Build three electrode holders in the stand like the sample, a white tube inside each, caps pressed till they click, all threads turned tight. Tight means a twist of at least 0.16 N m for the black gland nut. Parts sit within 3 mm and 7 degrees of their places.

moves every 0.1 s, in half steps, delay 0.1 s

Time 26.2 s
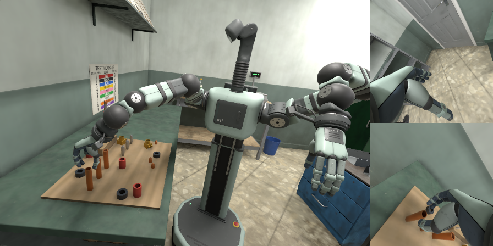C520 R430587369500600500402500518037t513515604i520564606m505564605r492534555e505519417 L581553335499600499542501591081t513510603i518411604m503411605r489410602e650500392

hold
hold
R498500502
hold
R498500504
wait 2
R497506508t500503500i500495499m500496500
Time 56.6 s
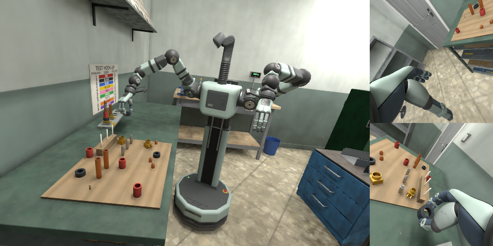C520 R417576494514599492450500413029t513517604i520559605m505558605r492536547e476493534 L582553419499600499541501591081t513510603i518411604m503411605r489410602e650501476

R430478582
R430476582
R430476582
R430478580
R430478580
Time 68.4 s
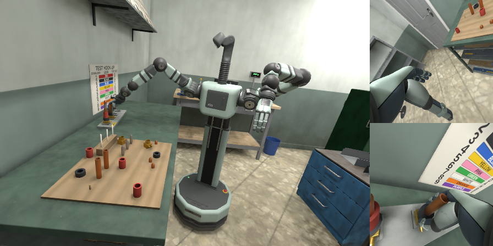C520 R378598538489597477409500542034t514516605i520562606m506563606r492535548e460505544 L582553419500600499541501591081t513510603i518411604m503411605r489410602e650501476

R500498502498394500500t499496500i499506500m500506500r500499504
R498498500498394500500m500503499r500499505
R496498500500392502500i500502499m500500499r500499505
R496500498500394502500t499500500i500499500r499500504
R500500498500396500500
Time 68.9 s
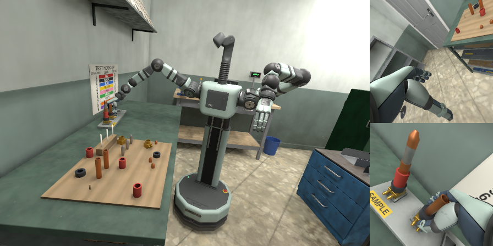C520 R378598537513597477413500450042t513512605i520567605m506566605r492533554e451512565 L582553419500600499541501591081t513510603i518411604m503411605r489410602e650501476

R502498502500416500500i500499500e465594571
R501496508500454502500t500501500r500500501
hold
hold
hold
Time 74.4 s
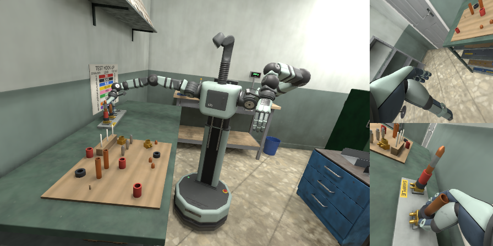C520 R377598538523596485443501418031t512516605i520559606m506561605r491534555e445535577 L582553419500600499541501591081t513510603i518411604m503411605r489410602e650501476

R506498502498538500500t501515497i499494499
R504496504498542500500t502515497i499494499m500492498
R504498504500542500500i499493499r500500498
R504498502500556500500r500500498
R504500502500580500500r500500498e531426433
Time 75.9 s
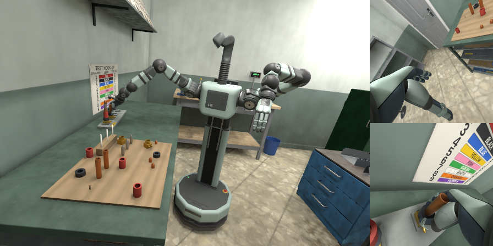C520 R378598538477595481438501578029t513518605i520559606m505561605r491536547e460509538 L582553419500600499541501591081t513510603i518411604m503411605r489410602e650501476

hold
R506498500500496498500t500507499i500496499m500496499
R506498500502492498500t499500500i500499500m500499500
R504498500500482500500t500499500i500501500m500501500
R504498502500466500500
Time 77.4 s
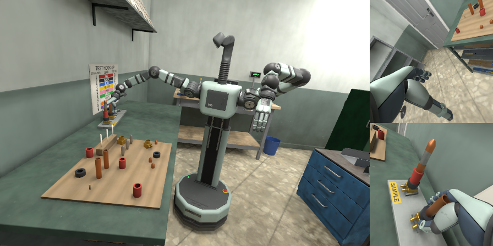C520 R377598538520596480429500429041t513513605i520566606m506566605r492534555e446525574 L582553419500600499541501591081t513510603i518411604m503411605r489410602e650501476

hold
R504496500500500500500
hold
hold
hold
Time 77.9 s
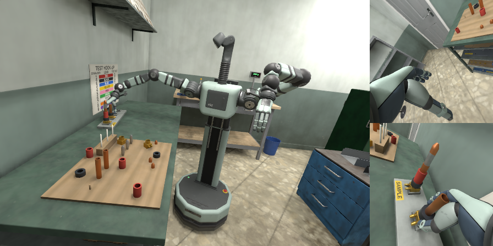C520 R377598538521596481431500427040t513513605i520566606m506566605r492534555e446527575 L582553419500600499541501591081t513510603i518411604m503411605r489410602e650501476

hold
R504498498500484498500t500503500i500497500m500497500
R502498498500470498500t500505500i500495500m500495500
R498500504500470500500t500505500i500495500m500495500
R500496506500480500500t500505500i500494500m500495500
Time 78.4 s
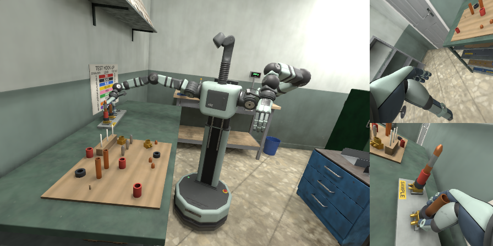C520 R377598538524596484444501417033t513516605i520562606m505562605r492534555e445536578 L582553419500600499541501591081t513510603i518411604m503411605r489410602e650501476

R502494502500494500500t500500499i500494500m500495500
R504496500500508500500t500503499i500497499m500498499
R506498498500522500500t501509498i500496498m500497498r500500499
R508498499498534500500t501516497i499495498m500495498r500500497
R506496502498538500500t502517497i499494499
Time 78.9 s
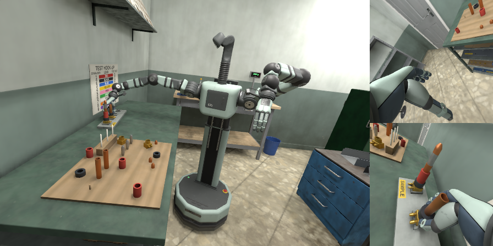C520 R377599538523596482435501424030t511517604i520559605m506560605r492534554e445531576 L582553419500600499541501591081t513510603i518411604m503411605r489410602e650501476

R504496504500540500500t503515497m499494498
R504496502500542500500m499493498r500500498
R504498502498560500500r500500498
R504500502498584500500r500500498e533424429
R506500502500598500500
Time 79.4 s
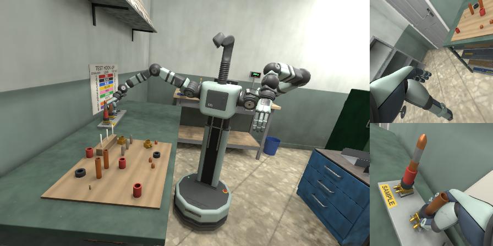C520 R377599538511595471406501466030t512518604i520560605m505560605r492534551e451513564 L582553419500600499541501591081t513510603i518411604m503411605r489410602e650501476

R508500501502600500500t503514497r500501498
R508500499500602498500
R508500499500602498500
R506500500500600498500i499493498r500501498
R506498498500602500500
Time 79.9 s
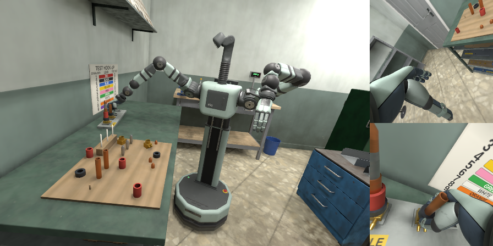C520 R378599539485595474416501554030t513518604i520560605m505560605r492535548e459505544 L582553419500600499541501591081t513510603i518411604m503411605r489410602e650500476

R506498498500570500500
R504500500500530500500
hold
R504498502
Rt501512498i499494499m500495499r500501500
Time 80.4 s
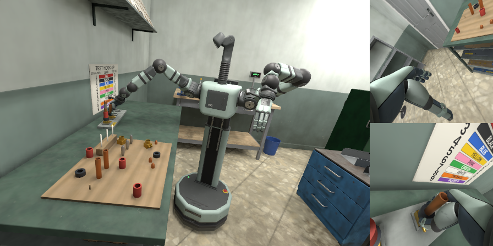C520 R378599539477595480436501577030t513518604i520560605m505560605r492535547e460509538 L582553419500600499541501591081t513510603i518411604m503411605r489410602e650501476

R504498500500498500500t500505499i500497499m500498499
R504496500500496500500t500499500i500500499m500501500r500499500
R504496500500484500500i500501500r500499500
R502496502500470500500t500499500
R502496504500442500500t500499500m500501500
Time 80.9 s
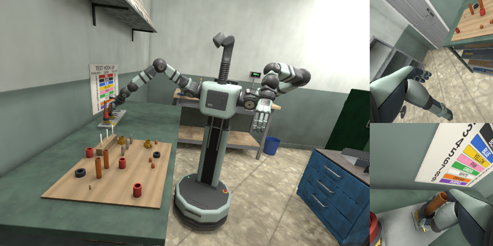C520 R378599538481596477425501566033t513517604i520563605m505562605r492535547e460507540 L582553419500600499541501591081t513510603i518411604m503411605r489410602e650501476

R500496502500414502500t500497500i500501500m500502500
R498498502500398502500t500496500i500503500m500504500
R496498502500394500500
R496498502500394500500
R496498500500394500500i499500500r500500502
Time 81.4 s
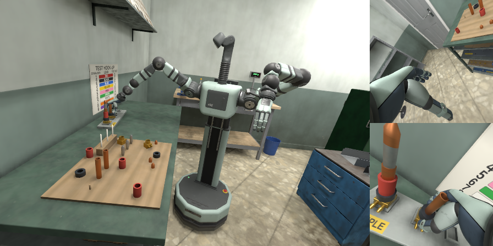C520 R378598538504596471401501490040t513513604i520566605m505566605r492535547e454507559 L582553419499600499541501591081t513510603i518411604m503411605r489410602e650501476

R498500500500398502500i500499500r500499504
R500500500500406500500i501500500r500499505e464598577
R502498504500426500500i501500500r500499505
R501494508500462502500r500500504
Rr500500503
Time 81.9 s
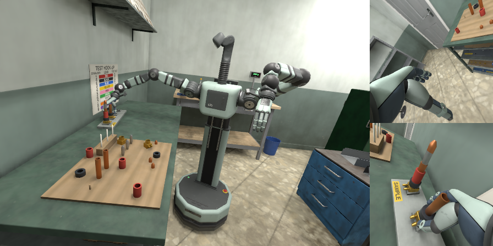C520 R377598539521596480432500427041t513513604i520565605m505566605r492534554e446527575 L582553419500600499541501591081t513510603i518411604m503411605r489410602e650501476

hold
Rt499500500
hold
R502500502
R502500502
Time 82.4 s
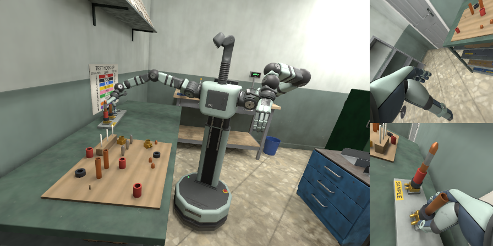C520 R377598538521596480431500427041t512513604i520565605m505566605r492534555e446528575 L582553419500600499541501591081t513510603i518411604m503411605r489410602e650501476

hold
hold
R502498498500484498500t500502500i500499500m501499500
R500498498500470498500t500505500i500495500m501495500e492560521
R498500506500472498500
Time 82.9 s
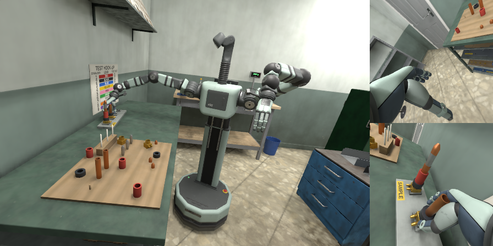C520 R377599538524596483440501420037t512514604i520564605m505565605r492534555e445534578 L582553419500600499541501591081t513510603i518411604m503411605r489410602e650501476

R502496504498480498500t500505500i500495500m500495500
R504496502500494500500t500504500i500495500m500495500
R504496502500508502500t500499500i499499500m500499500
R506496500500522500500t500505499i499497499m500498499
R506498500498532500500t501512498i499496499m499496498r500500498
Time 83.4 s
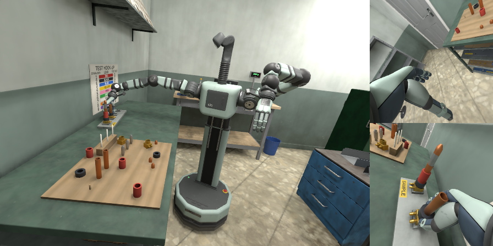C520 R377599538525595483441501419032t512516605i520560605m506561606r492534555e445535578 L582553419500600499541501591081t513510603i518411604m503411605r489410602e650501476

R504496502498538500500t502516497i499494499m499493498
R504496504498540500500t503515497r500500497
R504498502500540500500t503512498i499494499
R504498500500558500500t502510498m500494499r500500498
R504498502500582500500r500500498
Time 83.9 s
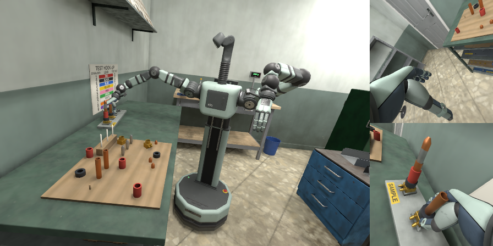C520 R377599538514595472410501456030t512518605i520559605m505560605r492534551e449518571 L582553419500600499541501591081t513510603i518411604m503411605r489410602e650501476

R506500504500596500500t502513498r500500498
R508500501500600500500t502512498i500495499r500500498
R508500501500600498500t502514497r500501498
R506500500500598498500t503515497i499494499m500493498r500501498
R506500500500598498500t503515496i498493498r500501498
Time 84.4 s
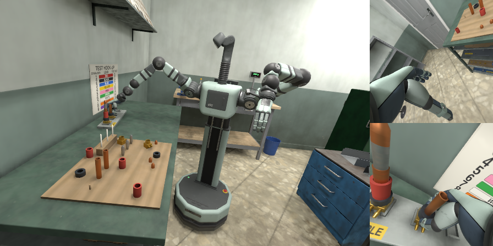C520 R377599539490595470406501535029t512518605i521559605m505560606r492535549e457504554 L582553419500600499541501591081t513510603i518411604m503411605r489410602e650501476

R506500498500596500500 L502498502
R506500498500570500500r500501499
R504498500498532500500
Rt502512498i499493499m500494498
R502498502t502511498i499494499
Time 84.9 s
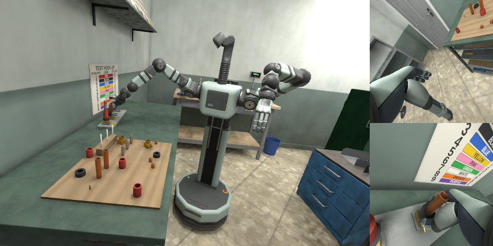C520 R378599539477595478434501575029t512518604i520560605m505560605r492536547e458508543 L582553419500600499541501591081t513510603i518411604m503411605r489410602e650501476

Rt502510498i499495499m500495498
R504498500500498500500t501505499i500498499m500498499
R504496500500494500500t500501500i500501500m500500501
R504496500500484500500t500499500m500501501
R502496502500472500500
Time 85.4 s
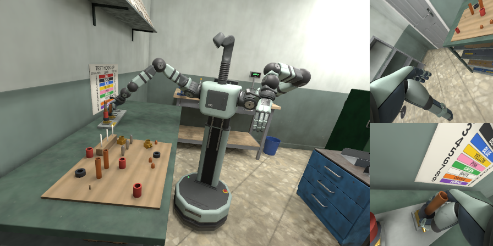C520 R378599538479595477428501569032t512517605i520562605m505562606r492536547e458507544 L582553419500600499541501591081t513510603i518411604m503411605r489410602e650501476

R500496502500444500500t500499500i500501500m500500499
R498496502500416500500t500498500i500502500m500502499
R498498504500402502500t500496500i500504500m500504499
R498498504500396502500m500504500
R496498502500396502500m500502500r500499501
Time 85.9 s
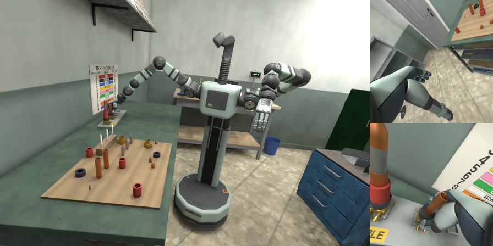C520 R378599538502595469400501497040t512513604i520565605m505566605r492536547e455505561 L582553419499600499541501591081t513510603i518411604m503411605r489410602e650501476

R496498500500396502500r500499504
R498498498500402500500m500499500r500499504
R500500498502410500500t501500500r500499505
R502498502502426502500r500499504
R503496508500462502500r500499504
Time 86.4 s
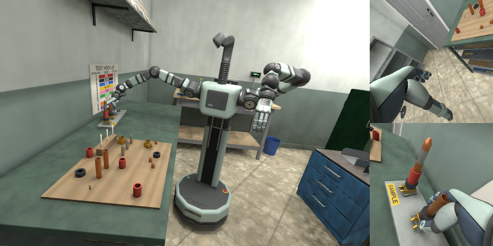C520 R377599538522595479431500428040t513513604i520566605m505566605r492534553e446526575 L582553419500600499541501591081t513510603i518411604m503411605r489410602e650501476

R502496506498490500500
hold
hold
R502498498500486498500t500503500i500497500m500497500
R500498498500472498500t500505500i500495500m500495500e493554515
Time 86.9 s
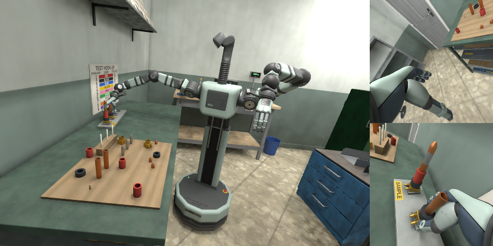C520 R377598538524595480435500424039t513513605i520565605m505565605r492533555e445532577 L582553419499600499541501591081t513510603i518411604m503411605r489410602e650501476

R498498504500472500500t500505500i500495500
R502496504500478500500t500505500i500494500m501495500
R504496502500492500500t500499500i500494500m501495500
R506496500500506500500t500502500i499498500m500499500
R506496500500520500500t500508499i499496499m500497499r500500499
